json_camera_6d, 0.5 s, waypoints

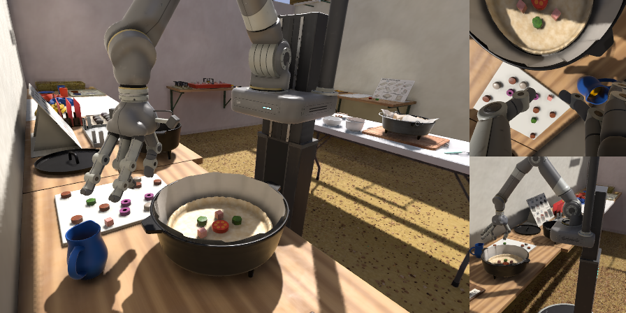R -226 43 628, -5 94 34, -29 31 -91, 44, tips 0 -35 176, 30 119 162, 0 32 178, -30 125 157. Base. Camera 439, 5 -93 -35
{"arm": {"position": [-0.226, 0.043, 0.628], "rotation": [0.955, 0.146, -0.259, -0.292, 0.307, -0.906], "gripper": 0.044, "thumb": [0.000, -0.035, 0.176], "index": [0.030, 0.119, 0.162], "middle": [0.000, 0.032, 0.178], "ring": [-0.030, 0.125, 0.157]}, "base": [0.000, 0.000, 0.000]}

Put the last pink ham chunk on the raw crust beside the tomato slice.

{"arm": {"position": [-0.307, 0.073, 0.650], "rotation": [0.809, 0.246, -0.534, -0.585, 0.248, -0.772], "gripper": 0.045, "thumb": [0.000, -0.035, 0.176], "index": [0.030, 0.121, 0.159], "middle": [0.000, 0.032, 0.178], "ring": [-0.030, 0.125, 0.156]}, "base": [0.000, 0.000, 0.000]}
